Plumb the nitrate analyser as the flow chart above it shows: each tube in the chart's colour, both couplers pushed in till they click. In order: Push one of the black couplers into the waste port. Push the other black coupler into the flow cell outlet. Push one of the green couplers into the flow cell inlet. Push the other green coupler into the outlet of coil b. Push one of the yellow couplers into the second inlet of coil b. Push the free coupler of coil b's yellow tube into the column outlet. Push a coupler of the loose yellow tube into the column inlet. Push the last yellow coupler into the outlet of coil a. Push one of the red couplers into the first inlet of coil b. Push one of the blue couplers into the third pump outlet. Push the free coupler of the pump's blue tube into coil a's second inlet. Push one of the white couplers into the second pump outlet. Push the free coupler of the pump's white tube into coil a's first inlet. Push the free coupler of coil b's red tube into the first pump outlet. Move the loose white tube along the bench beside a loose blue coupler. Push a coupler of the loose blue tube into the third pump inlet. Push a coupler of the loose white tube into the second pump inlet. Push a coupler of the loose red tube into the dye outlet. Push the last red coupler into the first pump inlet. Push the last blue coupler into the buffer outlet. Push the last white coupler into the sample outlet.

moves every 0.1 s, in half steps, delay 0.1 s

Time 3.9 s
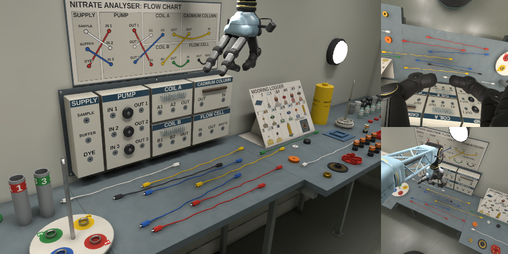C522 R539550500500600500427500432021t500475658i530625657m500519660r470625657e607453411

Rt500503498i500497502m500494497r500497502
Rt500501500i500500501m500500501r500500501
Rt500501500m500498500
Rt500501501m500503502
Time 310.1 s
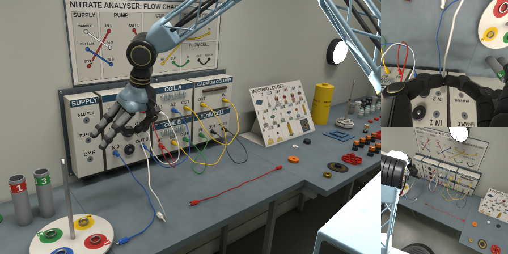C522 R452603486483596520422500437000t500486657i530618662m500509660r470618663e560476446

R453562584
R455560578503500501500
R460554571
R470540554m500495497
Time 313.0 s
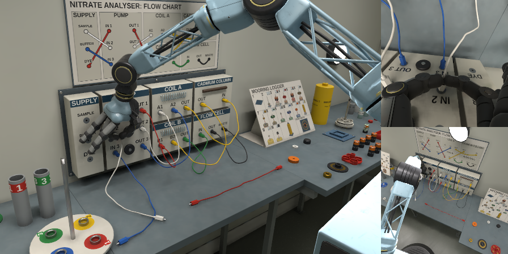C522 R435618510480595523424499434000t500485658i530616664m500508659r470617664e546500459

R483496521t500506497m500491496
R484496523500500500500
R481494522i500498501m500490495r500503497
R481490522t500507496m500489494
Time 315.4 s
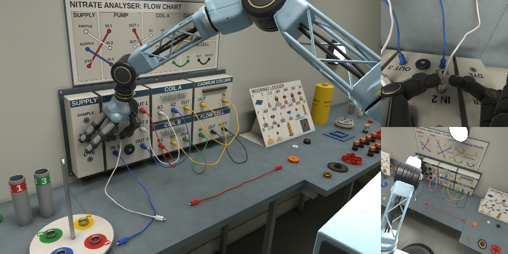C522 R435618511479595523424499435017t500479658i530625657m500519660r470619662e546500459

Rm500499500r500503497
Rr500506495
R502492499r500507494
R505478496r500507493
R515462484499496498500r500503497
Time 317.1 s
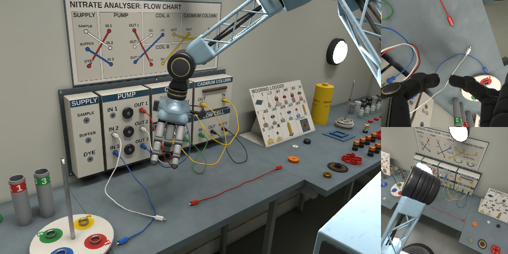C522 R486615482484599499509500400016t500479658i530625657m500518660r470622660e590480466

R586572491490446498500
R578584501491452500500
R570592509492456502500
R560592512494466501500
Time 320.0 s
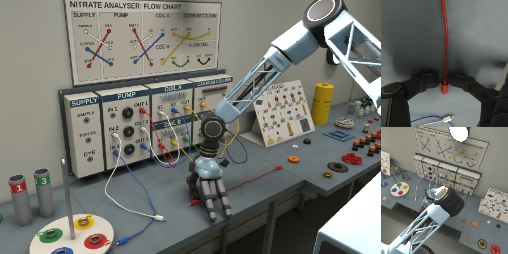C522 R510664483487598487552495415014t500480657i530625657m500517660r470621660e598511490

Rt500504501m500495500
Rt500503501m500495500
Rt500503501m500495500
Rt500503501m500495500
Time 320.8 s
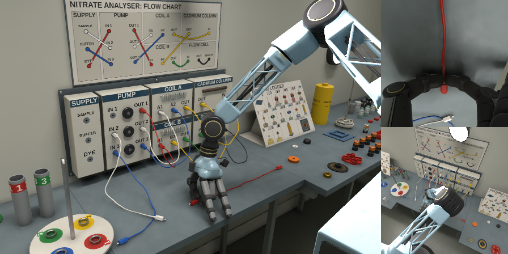C522 R510664483488598487552495415000t500486657i530624658m500509660r470620661e598511490

Ri500497502
hold
Ri500497502r500502498
R500502500
R500494500
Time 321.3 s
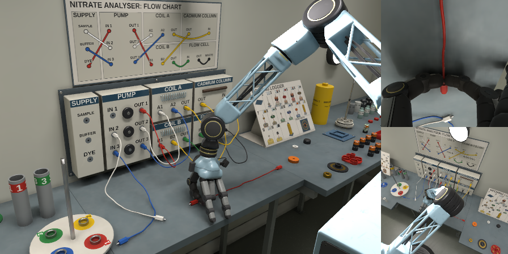C522 R510664483488598487552495415000t500486657i530619661m500509660r470617663e598511490

R502484499
R502468499i500499501
R500456500r500504497
R499460498i500498502
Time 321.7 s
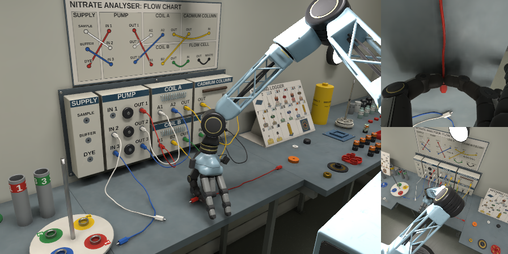C522 R510658483488598487552495415000t500486658i530618662m500509660r470617664e600508489

R500474500i500498502r500503498
R500486500i500498502
hold
R500500500
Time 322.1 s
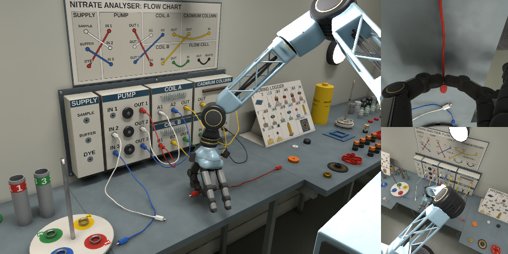C522 R510655483488598486552495415000t500486658i530616664m500509660r470619662e601506488

hold
R499498498i500499501r500499501
R500488491
R499474478
R496452462i500501499
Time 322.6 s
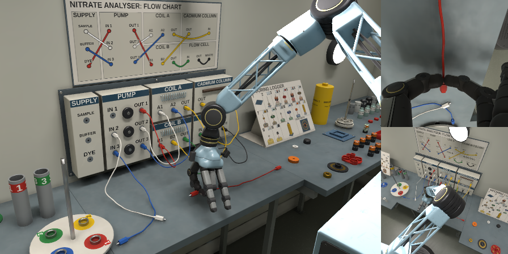C522 R510652481488598486552495415000t500486658i530615665m500509660r470619662e602503486

R493434446
R489420434
R487416429i500499500r500501499
R482414427499504498500i500499500
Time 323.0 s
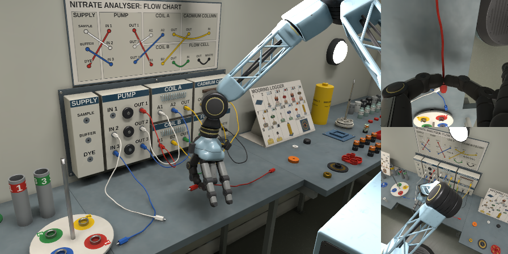C522 R508637469488598487552495415000t500486658i530616664m500509660r470618663e602490478

R477414427499508498500i500501500
R470416426499516498500i500502499
R466418427501522497500r500503497e481436436
R458420429501526497500i500503498
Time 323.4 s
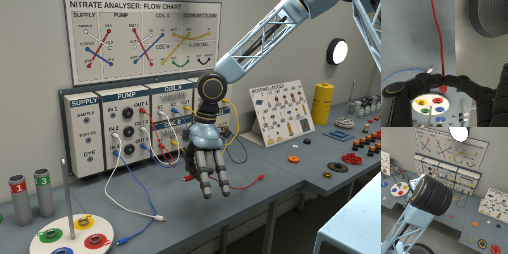C522 R503620454488599489542496410000t500486658i530615665m500509660r470617664e599476465

R451424428502528499500
R442428432502530499500r500505496
R433430436504532498500
R422434455504534498500
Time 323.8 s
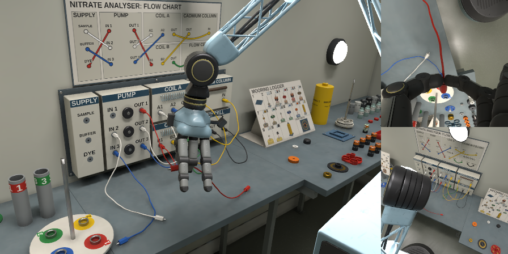C522 R492605439487599494522497403000t500486658i530618662m500509660r470617663e591464449

R413440474502536499500
R405450504503538501500
R402462530503538501500
R405474551503538501500
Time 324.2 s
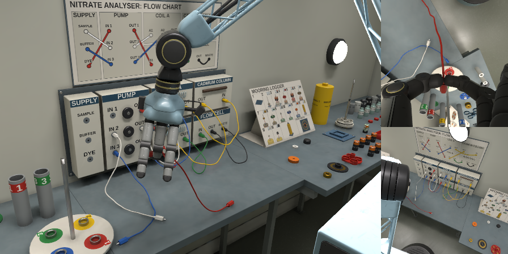C522 R473594439486599500495499400000t500486658i530619662m500509660r470619662e579463441

R409484564503538503500
R415492574506538504500
R420498579506538504500
R424506584504538505500e442542518
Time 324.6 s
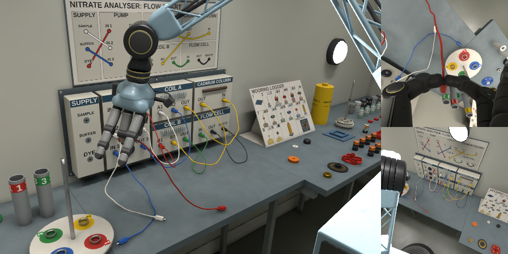C522 R455592453486599506468501405000t500486658i530619662m500509660r470619662e566469443

R426514587505536506500e441548521
R428526586505536506500
R430538581505534506500
R434554577505532506500
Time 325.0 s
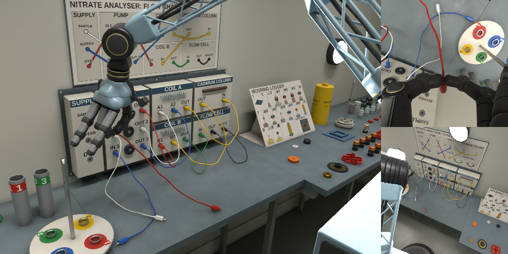C522 R439596469486598511445502417000t500486658i530619662m500509660r470619662e553480447

R441566573505532506500
R447578566505530506500
R453586559505526506500
R462596551505522506500
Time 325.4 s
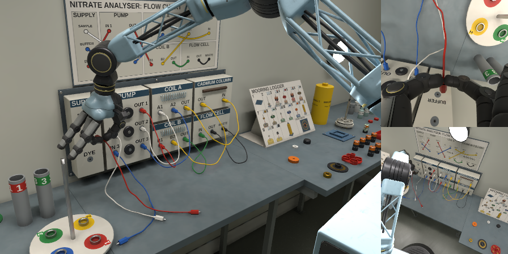C522 R427611483486598517428501430000t500486658i530619662m500509660r470619662e540495449

R467600544503518507500
R474602534503510505500e462570518
R480594529e469568519
R489574518503500501500e478552515
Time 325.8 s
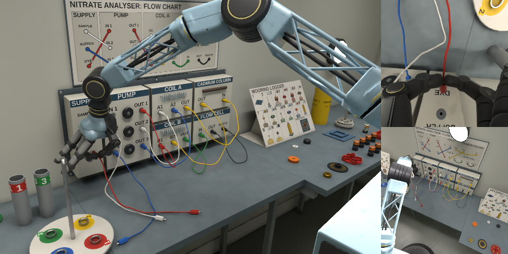C522 R421631490485597519422500437000t500486658i530619662m500509660r470619662e531510452

R494550511e487532506
R499524507
hold
Rr500501499
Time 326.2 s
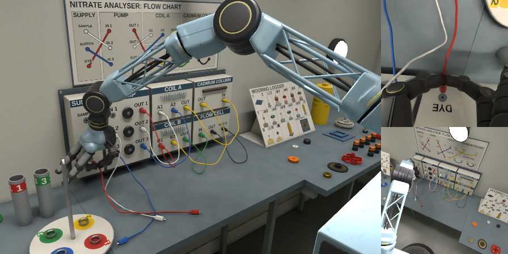C522 R420638492485597520422501437000t500486658i530619662m500509660r470619662e529514453

Ri500501499
R500498500501500502500r500501499
R497494503504500505500i500501499
R494490507506500508500r500502498
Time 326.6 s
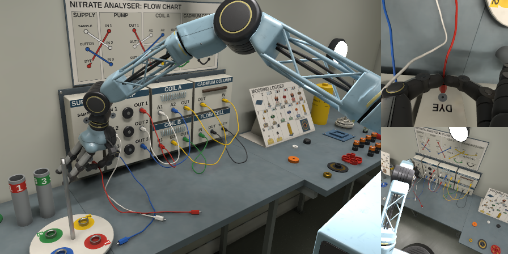C522 R420637492483596521422500437000t500486658i530617664m500509660r470617664e529513453

R492494510
R492502512
R492508512
R493506510r500504497
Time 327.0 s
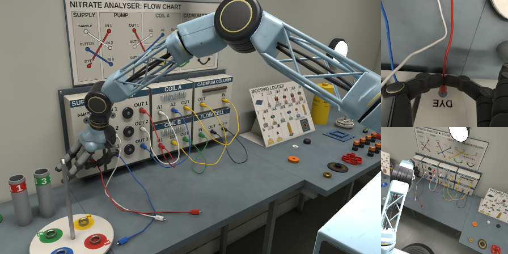C522 R418637494481596522422499437000t500486658i530616664m500509660r470615665e529514453

R494502507
R494504507
R494502507
R496500506
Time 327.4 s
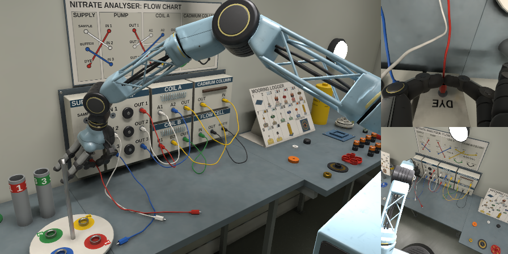C522 R417638496481596522422499437000t500486658i530616664m500508660r470619662e528516453

R495492504503496501500
R495488503503492503500
R492490506t500503498m500495497r500501499
R492494510t500504498m500494497
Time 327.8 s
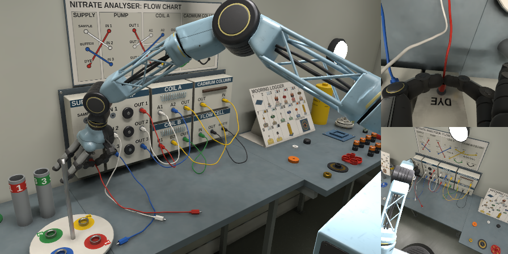C522 R416637496479595523424499435000t500485658i530616664m500508660r470619662e529515453

R489496514m500493496
R487494515t500505497m500492496r500501499
R486494517t500506497
R486496517m500491495
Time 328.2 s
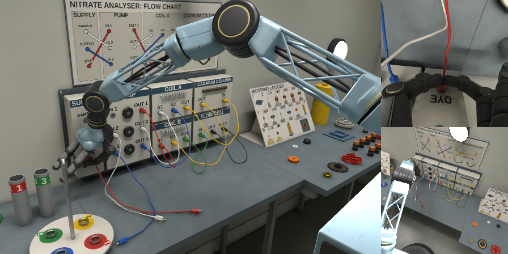C522 R415637497480595523424499435000t500485658i530616664m500508660r470616664e528517453

R484492518
R481492522t500507496i500502498m500490494r500502498
hold
R482492519t500508496i500502498m500488494
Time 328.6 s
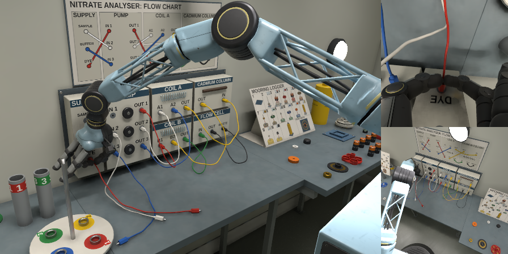C522 R415637497480595523424500435000t500485658i530615665m500508659r470614666e527518453

R492492510
R498494501t500509495i500504497m500487492r500504497
R502496499
Rt500511494i500503497m500485491r500503497
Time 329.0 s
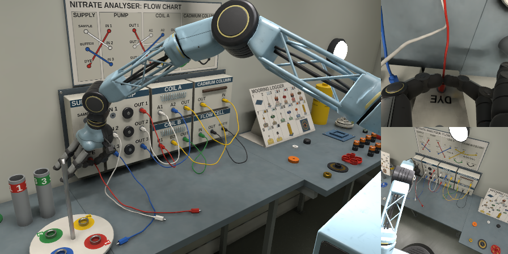C522 R415637497479595523424499435000t500485658i530616665m500508660r470615665e528516453

hold
Rt500512494m500484490r500501499
Rt500512493i500505496r500505496
Rt500507495i500509493m500490493r500508494
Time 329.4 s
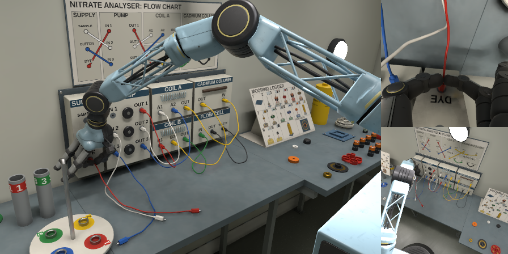C522 R416637497479595523424499435000t500486659i530612667m500508660r470613667e528516453

Rt500499497i500508494m500501497r500508493
Rt500494499i500505496m500510499r500509493
Rt500493500i500505496m500511500r500508492
Ri500505495r500509492
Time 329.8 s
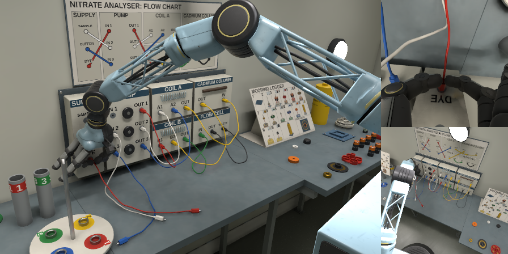C522 R415636497479595523424499435010t500482657i530620661m500515659r470620662e528516453

Rt500495501i500505496m500504501r500505496
Rt500498500i500505496r500505496
Rt500501500r500502498
Rt500501500i500501499
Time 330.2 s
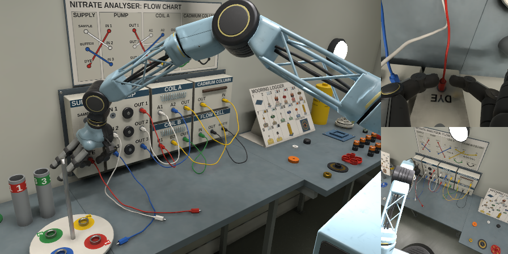C522 R415636497479595523424499435017t500478658i530624658m500519660r470624658e528516453

R500498500i500501499
R505486496r500502498
R509472491
R519448484r500503497
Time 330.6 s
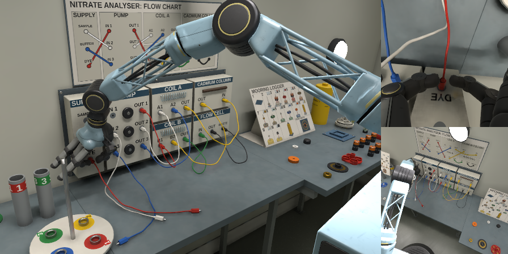C522 R416634496479595523424499434016t500479658i530623658m500519660r470622659e529513453

R527430478499502498500
R544420471496512500500e542424487
R558428464492526502500e547420483
R577452458486544502500
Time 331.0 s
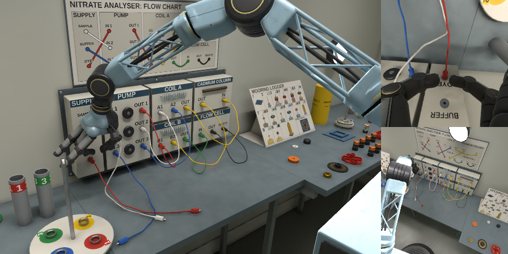C522 R425619491480595523419497441016t500479658i530623658m500519660r470622659e537498450

R588476453483558501500
R594496450481570502500
R593504453481576502500
R592510455483578501500
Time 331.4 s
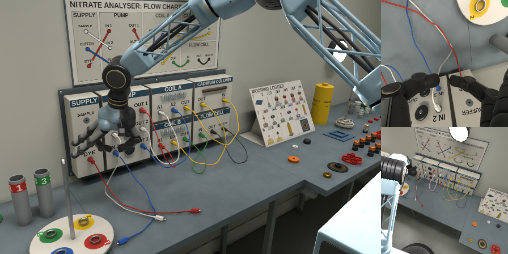C522 R443617481487597519402490484016t500479658i530623658m500519660r470622659e544484442

R586512458484576499500
R584514457486576498500
R580516459488578497500
R581518460489578496500
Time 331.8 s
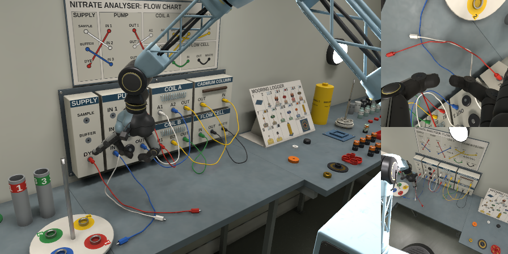C522 R461619473496599514408491539016t500479658i530623658m500519660r470622659e547476434

R579520461491578495500
R580522463494578496500e504480470
R583526464496578495500e500484471
R585534469497578493500e495490474
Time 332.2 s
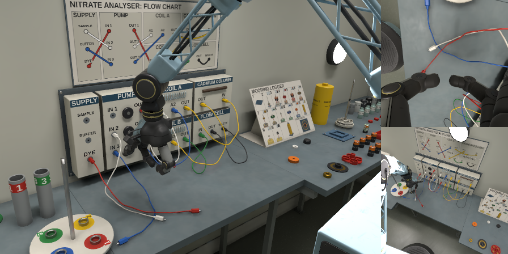C522 R478624465505599509443495582016t500479658i530623658m500519660r470622659e548471427

R586546476498576492500e484500479
R577564491500574491500e472518493
R569578506502568490500e461534507
R555582519503556492500
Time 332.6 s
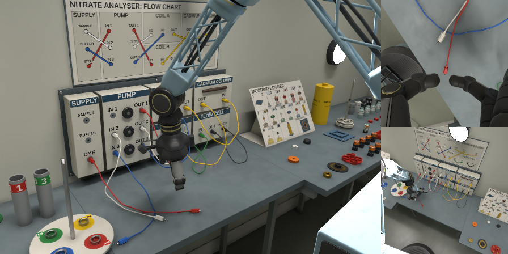C522 R494636463514599504492497600016t500479658i530623658m500519660r470622659e543474425

R540574525504542494500
R526556523503524497500
R517538517
R508518507
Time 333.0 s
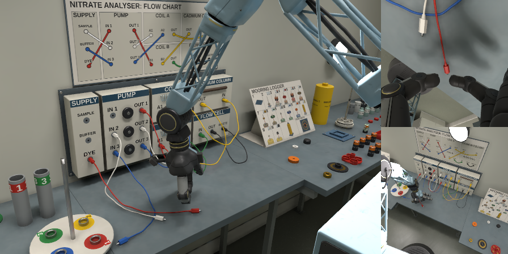C522 R501649467518598502513495599016t500479658i530623658m500519660r470622659e537482429

hold
R500500500
hold
hold
R500506500
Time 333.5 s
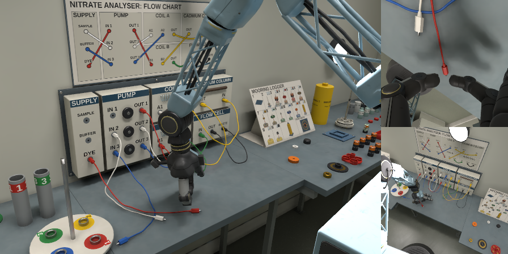C522 R501649468518598503512495599016t500479658i530623658m500519660r470622659e537482429

R499516498500502500500
R497534499500504500500
R497546499500504500500
R498552501500504500500
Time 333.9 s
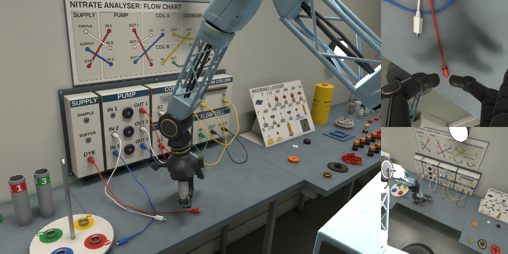C522 R501654467518598502514495599016t500479658i530623658m500519660r470622659e533487431

R498550501
R498538501
R500524500
R502512499
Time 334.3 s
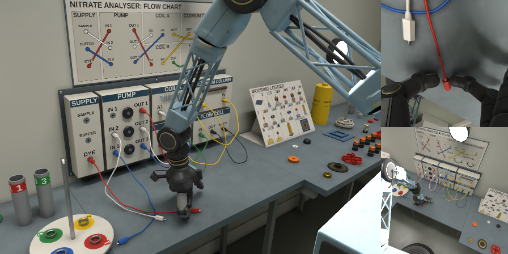C522 R500663468518598502515495599016t500479658i530623658m500519660r470622659e529493433

hold
hold
Rt500503501m500497500r500502498
Rt500504501m500495500
Rm500495500
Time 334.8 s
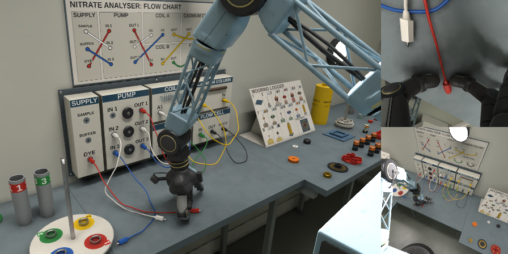C522 R500664467518598502515495599013t500481657i530623658m500518660r470622660e529493433

Rt500503500m500495500r500503497
Rt500503500m500495500
Rt500503500m500495500
R501500502t500503501m500495500
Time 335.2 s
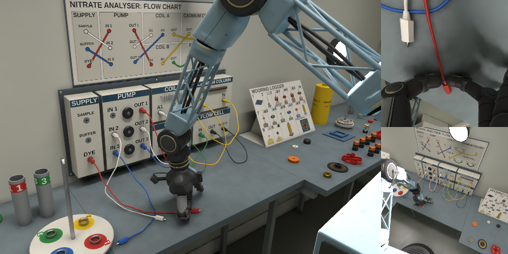C522 R500664467518598502515495599003t500485657i530623658m500511660r470621661e529493433

Rt500503501m500499500
Rt500504501m500501500
Rt500502499i500501499m500494497
Ri500499500r500502498
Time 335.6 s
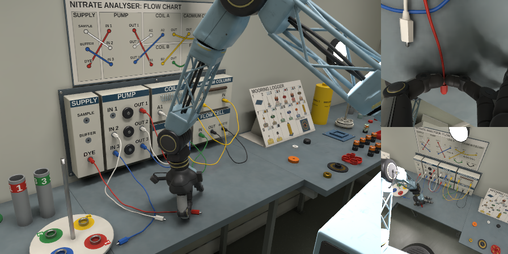C522 R500664467518598502515495599000t500487658i530623658m500511661r470621661e529493433

Ri500499501
Rt500502499r500501499
Ri500501499
R500496500r500502498
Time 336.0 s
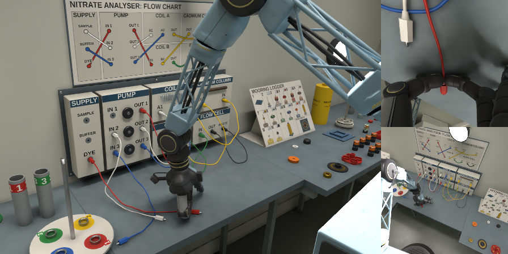C522 R500664468518598502515495599000t500487657i530621660m500509660r470619662e529493433

R500488500i500499501r500502498
R500474500i500498502r500502498
R502462499m500494497
R502458499i500499501r500503497
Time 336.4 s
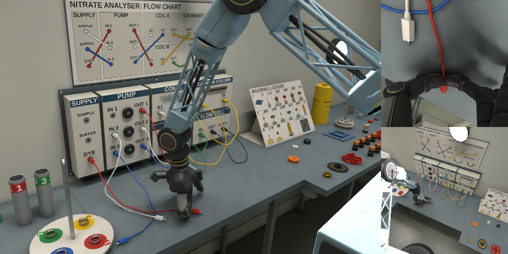C522 R500661468518598502515495599000t500487658i530620662m500509660r470616665e531489432

R500466500
R498480501
Rr500505496
R500498500
